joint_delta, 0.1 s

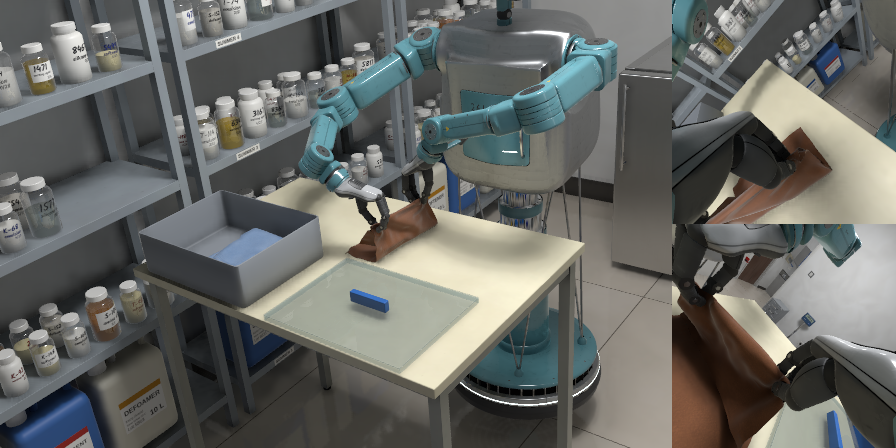R joints 72 32 -74 67 121 -66 -82, 525 -105 87, -1 25 -97, -17 95 25, 0, tips 18 45 121, 26 56 125, 5 52 123. L joints 96 6 -109 104 75 -44 13, 345 -98 84, 3 14 -99, 1 99 14, 0, tips 15 -42 122, 16 -57 125, 4 -55 124. Torso joints 301. Base. Camera 1858 994 953, -66 -61 -44, -63 76 -12

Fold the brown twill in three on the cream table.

R492472525420539424411500t501519491i494483492m500495498 L504485501492503489505500t503479490i503518492m501507496 B500500500
